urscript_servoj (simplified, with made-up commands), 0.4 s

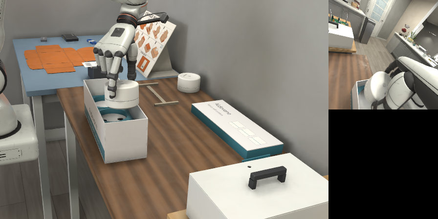R joints -1 6 108 -69 117 104, 447 -123 227, 0 -10 -100, -71 -70 7, 67, tips 21 6 177, 22 127 178, 9 63 89, -14 60 80, -31 60 73. Torso joints 472. Base. Camera 119 -1203 655, 37 84 -41, 92 -38 5
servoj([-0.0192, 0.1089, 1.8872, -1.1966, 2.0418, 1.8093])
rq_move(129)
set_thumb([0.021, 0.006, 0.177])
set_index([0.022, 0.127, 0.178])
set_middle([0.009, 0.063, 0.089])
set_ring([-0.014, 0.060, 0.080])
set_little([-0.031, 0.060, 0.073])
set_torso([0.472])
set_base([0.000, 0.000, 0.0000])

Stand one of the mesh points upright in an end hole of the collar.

servoj([-0.0299, 0.1127, 1.8965, -1.1766, 2.0260, 1.8274])
rq_move(158)
set_thumb([0.022, 0.032, 0.176])
set_index([0.023, 0.101, 0.177])
set_middle([0.009, 0.062, 0.090])
set_little([-0.030, 0.059, 0.073])
set_base([0.000, 0.000, 0.0002])
